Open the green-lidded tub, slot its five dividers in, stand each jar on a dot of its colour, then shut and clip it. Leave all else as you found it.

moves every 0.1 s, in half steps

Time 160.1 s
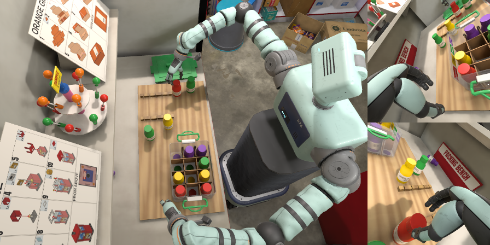C564 R492742428510599488424500436047t513510605i518569606m503569606e569685480 L492723271500600500563500422040t512487605i518435606m504434605e571708251

R509542502501502502500
R506536500t500506500i500495500m500494500
R504520501t500505500i500494500m500494500
R504506499t500504500i500494500m500494500
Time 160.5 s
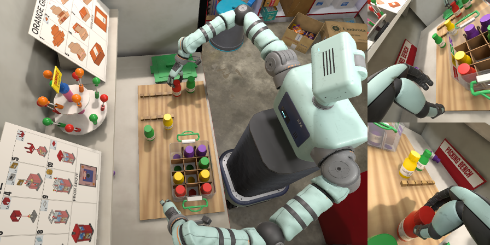C564 R493750428509599488423500436034t513516605i518563606m503562606e570689481 L492723271500600500563500422040t512487605i518435606m504434605e571708251

Rt500505500i500494500m500499500
R504496499500498500500t500503499i500498499m500499499
Rt500508498i500496499m500497499
R502498499t501512497i500494498m500495498
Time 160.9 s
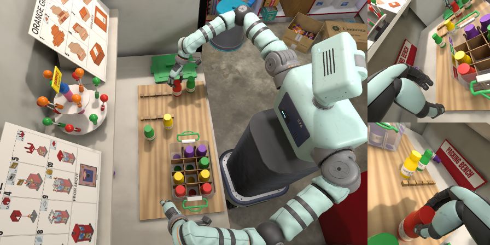C564 R493750428510599488424500436031t513517605i518560605m503561606e570689481 L492723271500600500563500422040t512487605i518435606m504434605e571708251

Ri500493499
hold
R502490499i499493499
R502464499500502500500
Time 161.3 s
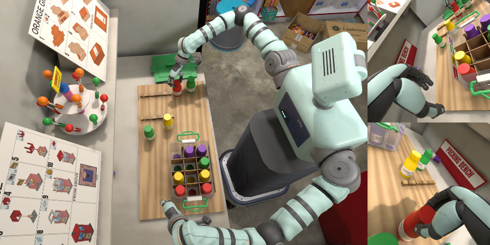C564 R493750428510599488424500436030t513518604i518560606m503560605e569689481 L492723271500600500563500422040t512487605i518435606m504434605e571708251

R503432497
R506408492502502501500
R506396484501504502500
R508400469500506500500
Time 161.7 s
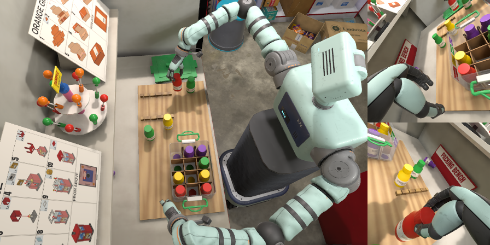C564 R493732427509599489422500437030t513518604i517560606m503560605e571677480 L492723271500600500563500422040t512487605i518435606m504434605e571708251

R511408451499510498500
R512424432500516500500
R514440417500520500500
R517460406498520501500
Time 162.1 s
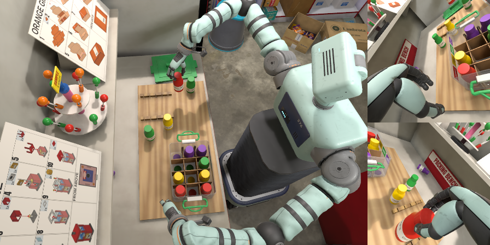C564 R495716412508599489415501447029t513518604i517559605m503561605e567674478 L492723271500600500563500422040t512487605i518435606m504434605e571708251

R519476399498522501500
R518488395498524499500
R518494395498524501500
R518496395500524500500
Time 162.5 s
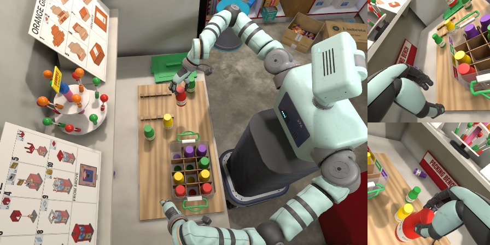C564 R499713390505599487407500462029t513518604i517559605m503561605e552682470 L492723271500600500563500422040t512487605i518435606m504434605e571708251

R520494395500524500500
R520494395498524501500
R518496395498524501500t499511498m501494499
R519496397498524501500
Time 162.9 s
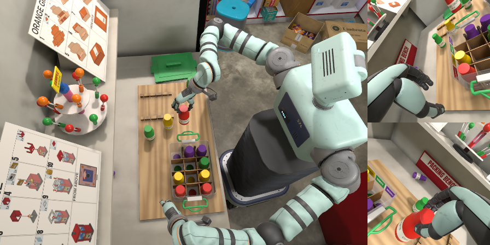C564 R502713366503599486402500480029t513518604i517559605m503561605e534684450 L492723271500600500563500422040t512487605i518435606m504434605e571708251

R520496396498524501500
R519496399500524500500
R519496399500524500500e467482378
R519496397498524501500
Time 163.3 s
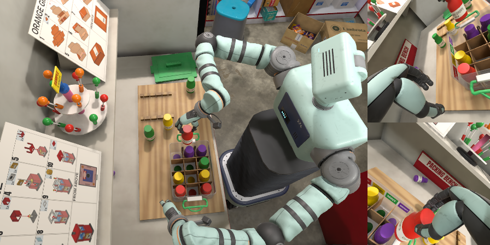C564 R506713343500599487400500498029t512518604i517559605m503561606e524679424 L492723271500600500563500422040t512487605i518435606m504434605e571708251

R519496397498524501500
R519496399498524501500
R519496399498524501500
R517498399498524501500e525488383
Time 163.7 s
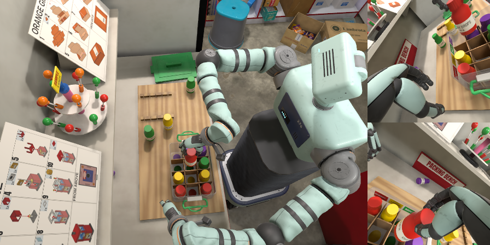C564 R509713319497599487401500517029t512518604i517559605m503561606e525672396 L492723271500600500563500422040t512487605i518435606m504434605e571708251

R518500401498522501500e534498386
R518508403496522499500e544508384
R516514410496522499500e550520392
R510510447498512501500t502511498e534516438
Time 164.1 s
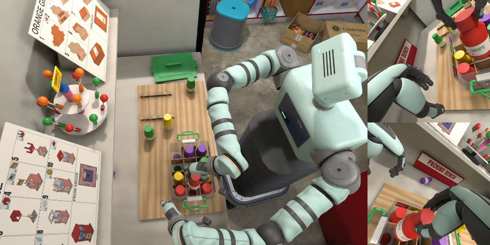C564 R512716297495599487406500534029t512518604i517559605m503561606e535672370 L492724270500600500563500422040t512487605i518435606m504434605e571708251

hold
hold
hold
hold
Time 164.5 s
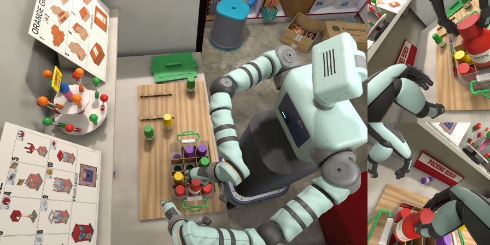C564 R513716296495599487406500534029t513518604i517559605m503560606e536673368 L492723271500600500563500422040t512487605i518435606m504434605e571708251

hold
hold
R501496504
hold
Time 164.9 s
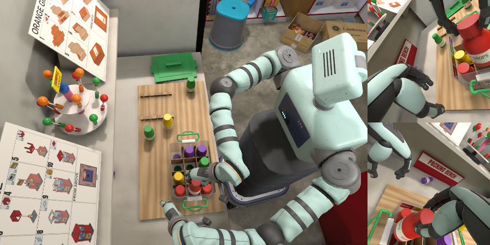C564 R513716295495599487406500534029t513518604i517559605m503560606e536673368 L492724270500600500563500422040t512487605i518435606m504434605e571708251

hold
hold
hold
R499508498508502498500
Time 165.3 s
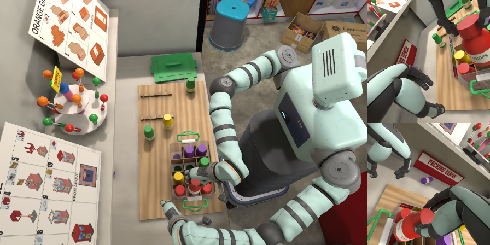C564 R512716295495599487406500534029t513518604i517559605m503560606e536673368 L492723270500600500563500422040t512487605i518435606m504434605e571708251

R497524497516502498500
R499548498
R501568502
R502572506500498500500
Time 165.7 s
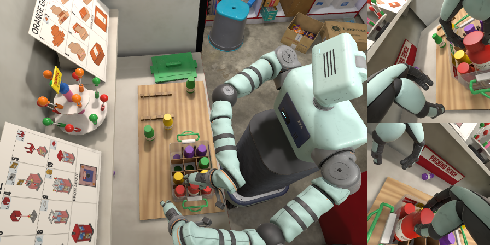C564 R512727294496600494406498535029t513518604i517559605m503560606e538679364 L492724270500600500563500422040t512487605i518435606m504434605e571708251

R502568506t499511498
R503568503
R505570503
R503552503
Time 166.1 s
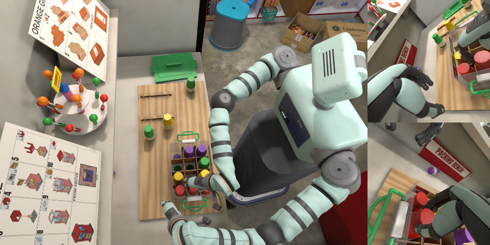C564 R512742295496600494406498534029t512518604i517559605m503560606e539689364 L492723271500600500563500422040t512487605i518435606m504434605e571708251

R502528501
R501508504
hold
hold
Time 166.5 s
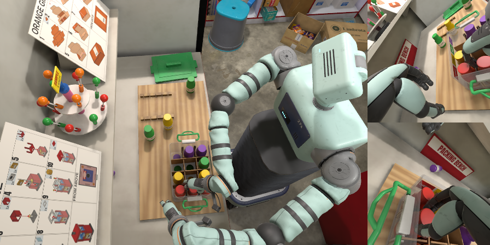C564 R512748295496600494406498534029t512518604i517559605m503560606e539691363 L492723270500600500563500422040t512487605i518435606m504434605e571708251

hold
R501498502t501509499i500496499m500496499
Rt500503500i500499500m500499500
R503498503t500499500i500501500m500501500
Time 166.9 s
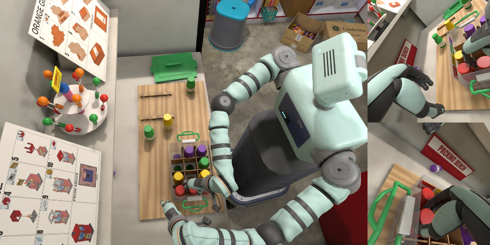C564 R512748295496600494406498534031t513517605i518559606m503561606e539691363 L492723270500600500563500422040t512487605i518435606m504434605e571708251

R502492506t500499500i500502500
R499456511500498500500t500498500i500502500m500502500
R494422523500494500500t500498500i500502500m500503500
R486436554502482499500t500495500i500507500m500506500
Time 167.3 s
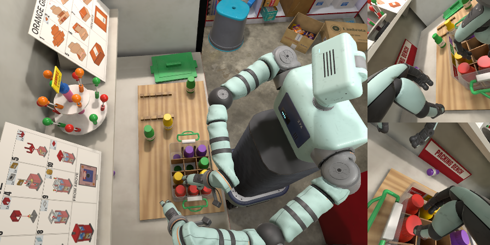C564 R510738298496600494405498530036t513514605i518562606m503564606e536686367 L492723270500600500563500422040t512487605i518435606m504434605e571708251

R475468582502472499500t500494500i500508500m500507500
R469488596502468499500
R466494601504466499500t500498500m500502499
R466498599504464499500
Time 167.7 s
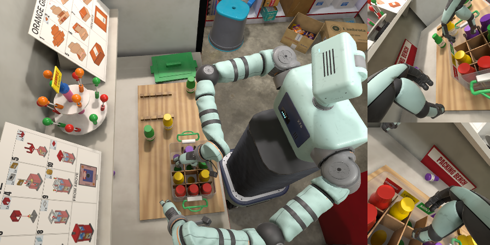C564 R504735316497600495400498509047t512510605i518569606m503569606e525685391 L492723271500600500563500422040t512487605i518435606m504434605e571708251

R468498599502464499500
R470498598502466499500
R470498598504466499500
R468498599504466499500
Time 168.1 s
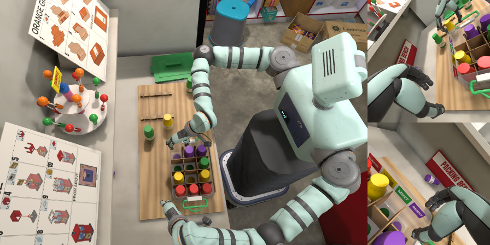C564 R497736338499600496402498482047t512510605i518569606m503569605e523688419 L492723271500600500563500422040t512487605i518435606m504434605e571708251

R467498597504466499500
R467496597502466501500
R467496597502466501500
R467498597504466499500
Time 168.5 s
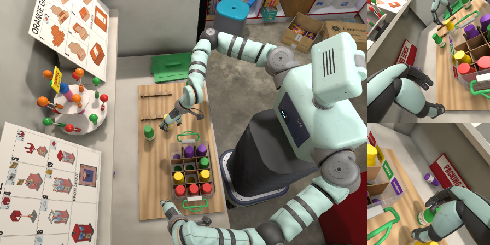C564 R489735360499600498410498457047t512510605i518569606m503569605e530689443 L492723271500600500563500422040t512487605i518435606m504434605e571708251

R470502592504466499500
R474524578502470499500
R480544562502478499500
R489532534502488501500
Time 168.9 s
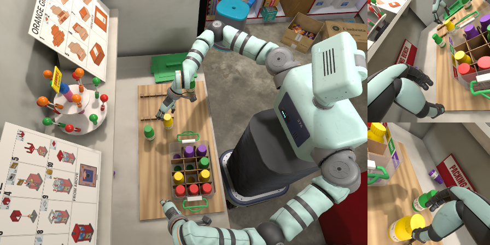C564 R483742378500600500422500437047t512510605i518569606m503569605e538690456 L492723271500600500563500422040t512487605i518435606m504434605e571708251

hold
hold
R503496497500500500500
hold
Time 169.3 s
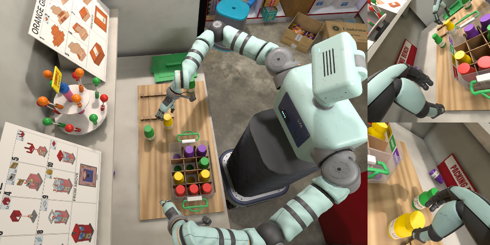C564 R482743379500600500423500436047t512510605i518569606m503569605e539690457 L492723271500600500563500422040t512487605i518435606m504434605e571708251

R504500501t500503500i500497500m500497500
R506520498t500506500i500495500m500495500
R508538498500498500500m500495500
R506534498t500505500i500495500m500495500
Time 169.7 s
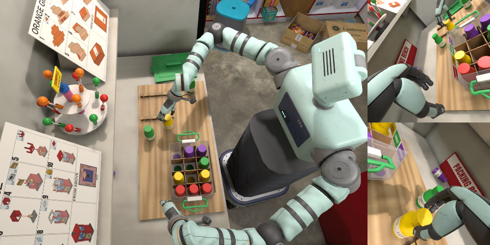C564 R483748378500600500423500436038t512514605i518564606m503564605e539693457 L492723271500600500563500422040t512487605i518435606m504434605e571708251

R504518499t500505500i500494500m500495500
R504508499i500494500m500495500
Rt500501500i500497500m500498500
Rt500504499i500498499
Rt501509498i500496498
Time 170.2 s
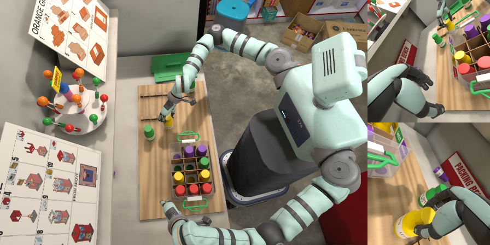C564 R483750378500600500423500436032t512516605i518560606m503561605e539695456 L492723271500600500563500422040t512487605i518435606m504434605e571708251

Rt501512497i500494498m500498499
Rt501511498m500497499
Ri500493499m500496499
R502492501
R502464499
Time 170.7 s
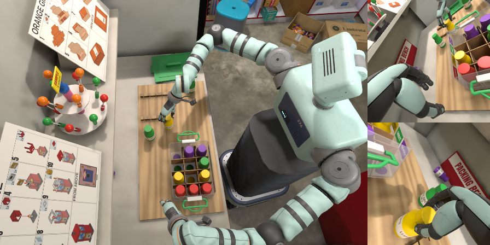C564 R483750378500600500423500436030t513518604i518560605m503561605e539695456 L492723271500600500563500422040t512487605i518435606m504434605e571708251

R503432497
R505410495
R509400487
R515400471499498498500
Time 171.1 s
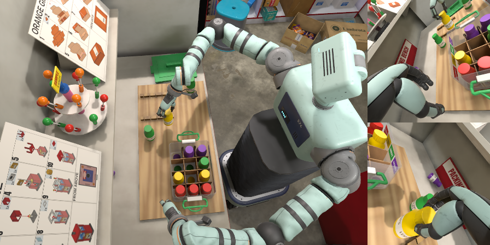C564 R484733377500600500423500436030t513518604i518560605m503561605e539686457 L492723271500600500563500422040t512487605i518435606m504434605e571708251

R518406455499496498500
R526424437500496500500
R534440422500496500500
R537458412500494500500
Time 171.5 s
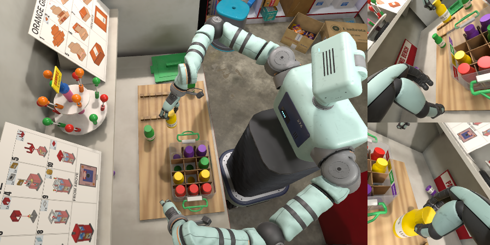C564 R489716363501600500425500434030t513518604i518560605m503561605e533679448 L492723271500600500563500422040t512487605i518435606m504434605e571708251

R541476409500494500500
R542488407500494500500
R542494405498494501500
R542498405498494501500
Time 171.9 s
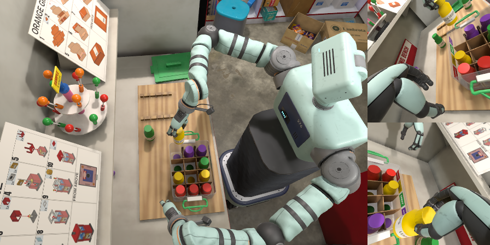C564 R498713342501600500428501430030t513518604i518560605m503561605e526677432 L492723271500600500563500422040t512487605i518435606m504434605e571708251

R542496405500494500500
R542498407500494500500
R542500407498494501500
R540508407498494501500
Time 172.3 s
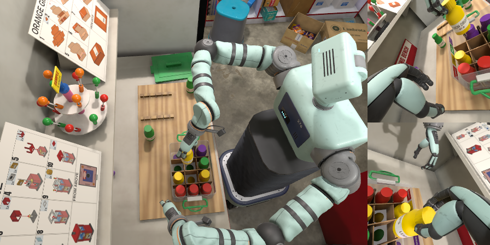C564 R507714321501600500432501427030t513518604i518560605m503561605e523676412 L492723271500600500563500422040t512487605i518435606m504434605e571708251

R537514417498494501500
R522510452
R509502487
hold
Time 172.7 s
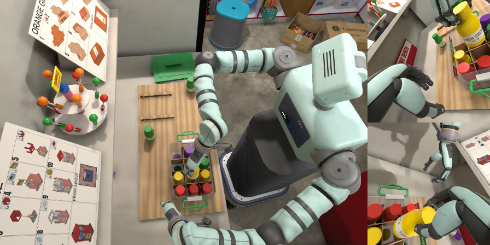C564 R512716309501600500434501425030t513518604i518560605m503561605e523677401 L492724270500600500563500422040t512487605i518435606m504434605e571708251

hold
hold
hold
R503534503501500504500
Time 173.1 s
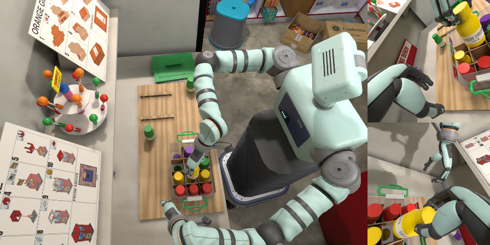C564 R512716309501600500434500425030t513518604i518560605m503561605e523677401 L492723271500600500563500422040t512487605i518435606m504434605e571708251

R503570503504500507500
R503578503
R501576504501500502500
R503586503
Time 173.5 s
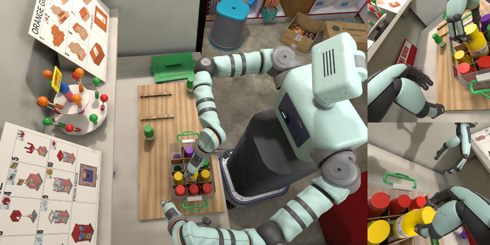C564 R511733309498600502434500425030t513518604i518560605m503561605e523687401 L492724270500600500563500422040t512487605i518435606m504434605e571708251

R503590503
R503568503i499493499m501495499
R501536502
R501514502
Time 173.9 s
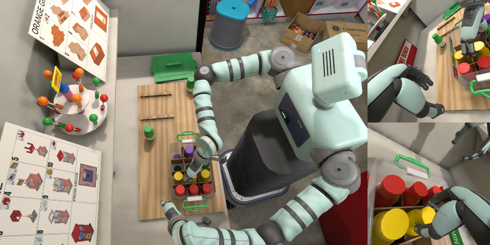C564 R511748309497600502434500425030t513518604i518560605m503561605e524697401 L492723271500600500563500422040t512487605i518435606m504434605e571708251

hold
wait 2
Rt501508499i499495499m500497499
Rt500503500i500498500m500499500
Rt500499500i500501500m500501500
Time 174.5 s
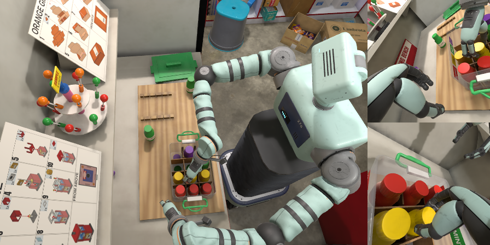C564 R511749309497600502434499425031t513517605i517560605m504561605e524698401 L492723271500600500563500422040t512487605i518435606m504434605e571708251

R503490503t500499500m500502500
R500456506t500498500i500502500m500502500
R493422510t500498500i500503500m500502500
R472430533500502500500t500495500i500507500m500505500
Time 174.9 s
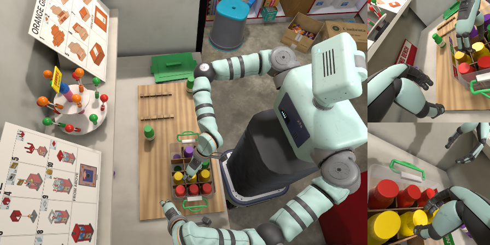C564 R510741310497600502434499425035t512515605i518562606m504563605e523692402 L492723270500600500563500422040t512487605i518435606m504434605e571708251

R450458558500504500500t500494500i500507500m500506500
R437480572498506499500
R434494575498506499500
R432498575500506500500
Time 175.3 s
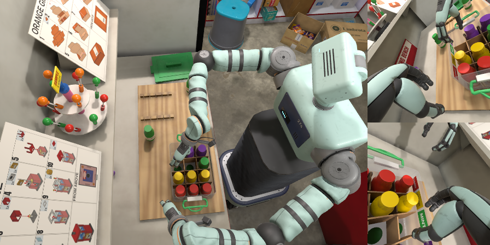C564 R497736324498600501431499428047t512510605i518569606m504569605e523690416 L492723271500600500563500422040t512487605i518435606m504434605e571708251

R433498573500506500500
R435496572500506500500
R435496572499506498500
R433496573499506498500
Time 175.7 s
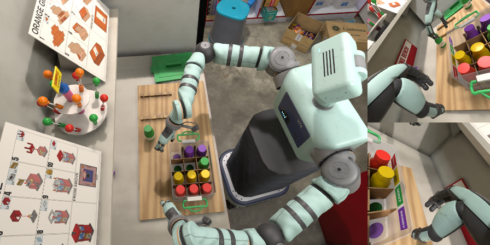C564 R482735341499600500428500431047t512509605i518569606m504569605e525690427 L492723271500600500563500422040t512487605i518435606m504434605e571708251

R433498573500506500500
R435498572500506500500
R437502572500506500500
R447522561500506500500
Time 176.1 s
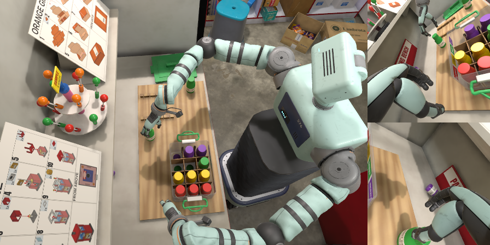C564 R467736357500600500425500434047t512509605i518569606m504569605e527691434 L492723271500600500563500422040t512487605i518435606m504434605e571708251

R459544547
R478532525501502502500
hold
hold
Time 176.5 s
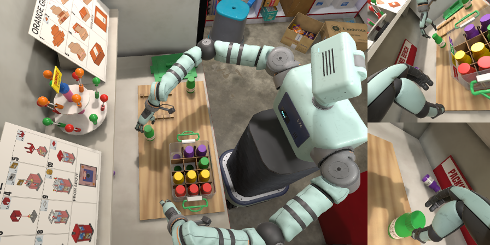C564 R461743363500600500424500435047t512509605i518569606m504569605e527695434 L492723271500600500563500422040t512487605i518435606m504434605e571708251

hold
hold
R504520501t500504500i500497500m500497500e498506494
R504540499t500506500i500495500m500495500
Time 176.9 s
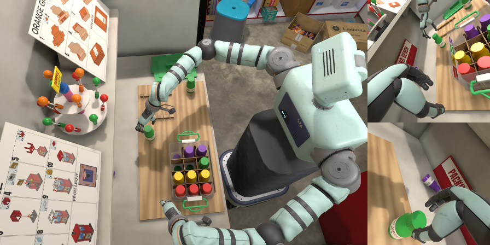C564 R461745363500600500423500436046t512510605i518568606m504569605e527695434 L492723271500600500563500422040t512487605i518435606m504434605e571708251

R504534499i500495500m500495500
R502520501t500505500i500495500m500495500
Rt500505500i500494500m500495500
R504498499i500494500m500495500
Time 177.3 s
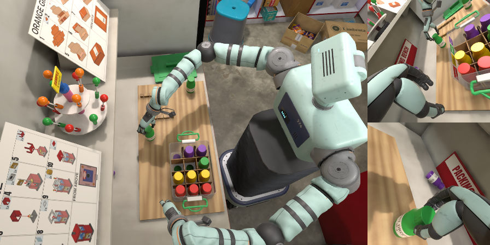C564 R461750363500600500423500436033t512516605i518562606m504562605e527697434 L492723271500600500563500422040t512487605i518435606m504434605e571708251

Rt500500499i500499500m500495500
Rt500503499i500498499m500499499
Rt501508499i500496499m500499499
Rt501513498i500493499m500498499
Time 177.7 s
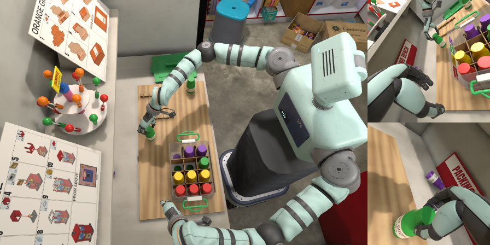C564 R461750363500600500423500436032t512516604i518560605m504560605e527698434 L492723271500600500563500422040t512487605i518435606m504434605e571708251

Ri500493499
R502492501i499492498m500496499
R502464501t501511498
R504432499
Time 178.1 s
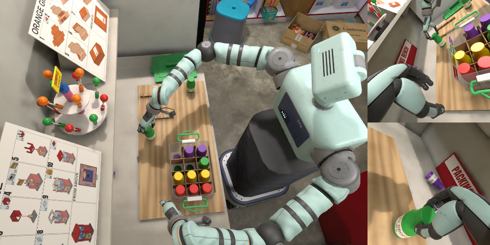C564 R461749363500600500423500436030t513517604i518560605m503560605e527696434 L492723271500600500563500422040t512487605i518435606m504434605e571708251

R509410495
R516398491
R526400482499502498500
R537408471
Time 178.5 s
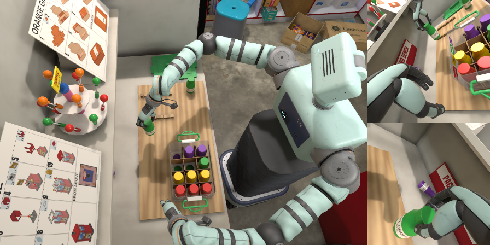C564 R464727361500600500423500436030t513517604i517560605m503560605e527686435 L492723271500600500563500422040t512487605i518435606m504434605e571708251

R553424458
R566440448
R575460441
R580476438
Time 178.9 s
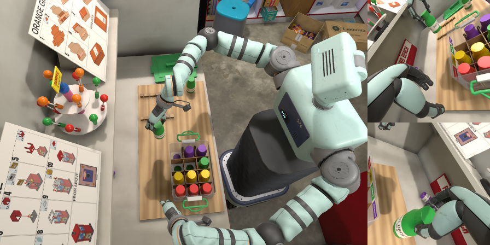C564 R476715351500600500423500436030t513517604i517560605m503560605e526678432 L492723271500600500563500422040t512487605i518435606m504434605e571708251

R581486435
R581494435
R582498437
R582502437
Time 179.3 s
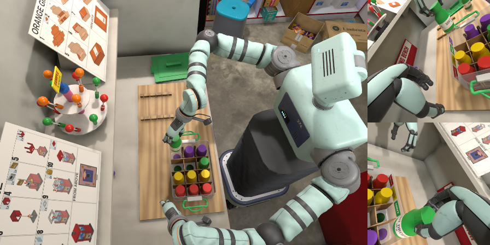C564 R496713335500600500423500436030t513517604i517560605m503560605e525674424 L492723271500600500563500422040t512487605i518435606m504434605e571708251

R580508438
R573512442
R545508467
R516502491
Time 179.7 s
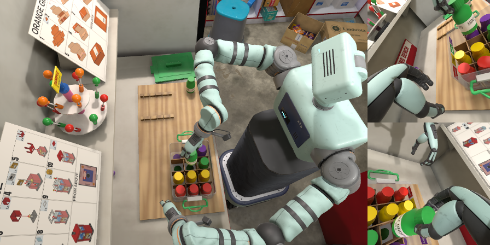C564 R509716324500600500423500436030t513517604i517560605m503560605e524672414 L492723270500600500563500422040t512487605i518435606m504434605e571708251

hold
Rt500512498
hold
hold
